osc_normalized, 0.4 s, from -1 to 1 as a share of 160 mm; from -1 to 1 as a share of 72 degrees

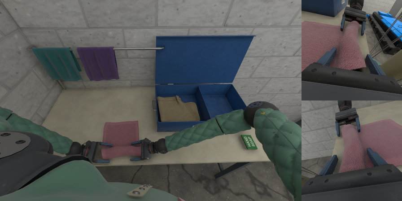R 367 243 16, -34 86 -39, 92 39 5, 90. L 306 380 16, 34 -86 -39, -93 -35 -5, 90. Base. Head 20 49. Camera 134 34 860, 61 22 -76, 34 -94 0

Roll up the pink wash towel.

[0.000, 0.002, -0.003, -0.001, 0.002, 0.001, -0.58, 0.001, -0.001, -0.003, 0.004, -0.001, 0.000, -0.59, 0.000, 0.000, 0.000, 0.000, 0.000]
